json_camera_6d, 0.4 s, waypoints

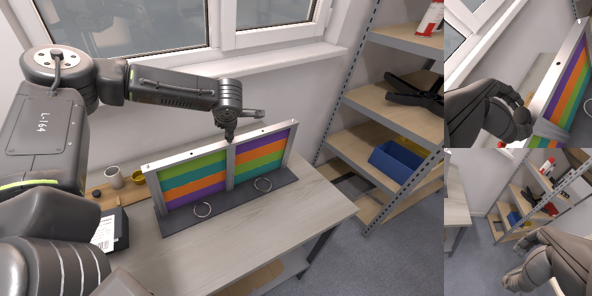R 529 141 257, 0 75 66, 48 -58 66, 40, tips 13 12 105, 20 66 105, 5 65 105, -8 34 55, -18 33 50. L 23 -39 655, 1 75 66, 2 66 -75, 31, tips 13 -17 104, 20 -61 105, 5 -62 105, -8 -35 50, -18 -33 46. Base. Head 34 41. Camera 668, 0 -75 -66
{"right": {"position": [0.529, 0.141, 0.257], "rotation": [-0.876, -0.317, 0.365, 0.483, -0.576, 0.659], "gripper": 0.040, "thumb": [0.013, 0.012, 0.105], "index": [0.020, 0.066, 0.105], "middle": [0.005, 0.065, 0.105], "ring": [-0.008, 0.034, 0.055], "little": [-0.018, 0.033, 0.050]}, "left": {"position": [0.023, -0.039, 0.655], "rotation": [1.000, -0.023, 0.012, 0.024, 0.657, -0.753], "gripper": 0.031, "thumb": [0.013, -0.017, 0.104], "index": [0.020, -0.061, 0.105], "middle": [0.005, -0.062, 0.105], "ring": [-0.008, -0.035, 0.050], "little": [-0.018, -0.033, 0.046]}, "base": [0.000, 0.000, 0.000], "head": [0.602, 0.722]}

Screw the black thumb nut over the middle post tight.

{"right": {"position": [0.529, 0.141, 0.256], "rotation": [-0.872, -0.324, 0.367, 0.490, -0.571, 0.658], "gripper": 0.042, "thumb": [0.013, 0.013, 0.105], "index": [0.020, 0.066, 0.105], "middle": [0.005, 0.065, 0.105], "ring": [-0.008, 0.034, 0.055], "little": [-0.018, 0.033, 0.049]}, "left": {"position": [0.024, -0.040, 0.655], "rotation": [0.898, -0.295, 0.328, 0.441, 0.595, -0.672], "gripper": 0.031, "thumb": [0.012, -0.017, 0.104], "index": [0.020, -0.062, 0.106], "middle": [0.005, -0.062, 0.106], "ring": [-0.008, -0.034, 0.053], "little": [-0.018, -0.033, 0.050]}, "base": [0.000, 0.000, -0.001], "head": [0.601, 0.722]}
